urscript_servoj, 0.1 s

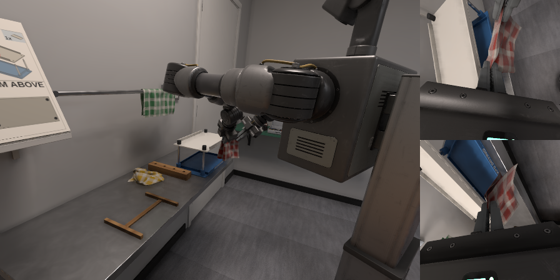R joints 96 33 -111 117 -40 -32 64, 572 -106 198, 54 38 -75, -81 -1 -59, 4. L joints 93 15 -104 109 -53 -37 79, 569 -9 198, 55 -36 -75, -81 -1 -59, 3. Torso joints 784. Base. Camera -193 667 487, 76 -58 -28, -59 -81 7
servoj([1.6820, 0.5775, -1.9433, 2.0427, -0.6907, -0.5519, 1.1225]) # right
rq_move(245) # right
servoj([1.6174, 0.2533, -1.8084, 1.8978, -0.9227, -0.6370, 1.3791]) # left
rq_move(247) # left
set_torso([0.784])
set_base([0.000, 0.000, 0.0000])

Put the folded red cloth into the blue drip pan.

servoj([1.6906, 0.5804, -1.9399, 2.0477, -0.6998, -0.5473, 1.1295]) # right
servoj([1.6251, 0.2549, -1.8080, 1.9012, -0.9265, -0.6326, 1.3857]) # left
set_torso([0.760])
set_base([0.000, 0.000, -0.0001])
